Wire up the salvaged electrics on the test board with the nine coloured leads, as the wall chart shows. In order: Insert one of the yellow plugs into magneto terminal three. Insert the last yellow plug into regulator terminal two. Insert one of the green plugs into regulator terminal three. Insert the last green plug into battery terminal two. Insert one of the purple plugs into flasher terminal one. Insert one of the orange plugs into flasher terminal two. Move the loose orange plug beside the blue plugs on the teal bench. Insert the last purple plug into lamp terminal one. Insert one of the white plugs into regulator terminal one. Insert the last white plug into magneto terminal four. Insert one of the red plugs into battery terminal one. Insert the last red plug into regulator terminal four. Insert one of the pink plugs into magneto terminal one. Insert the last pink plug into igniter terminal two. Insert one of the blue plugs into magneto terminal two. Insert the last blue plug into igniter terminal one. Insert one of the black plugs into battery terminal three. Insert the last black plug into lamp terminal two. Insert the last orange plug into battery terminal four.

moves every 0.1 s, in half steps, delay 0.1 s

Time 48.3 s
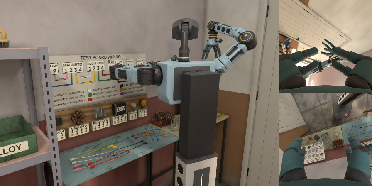C513 R632517633500600500407500463112t519434631i519566631m481566631r481434631e663490569 L574534638593492535474418552029t519523609i519477609m481477609r481523609e458538579

L354820538414414556500e477656412
L352844475406438573500e484638403
L353838421402462576500e491616400
L356816383400482572500e497596401
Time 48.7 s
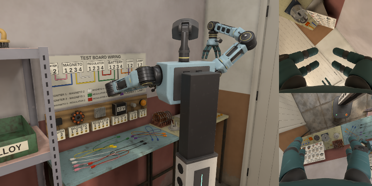C513 R632517633500600500407500463112t519434631i519566631m481566631r481434631e663490569 L551583647564537567465437569029t519523609i519477609m481477609r481523609e454564567

L358780363401496562500e502578407
L367740356407504551500e505560416
L381696358415508537500e507546428
L400652370426510525500e507534442
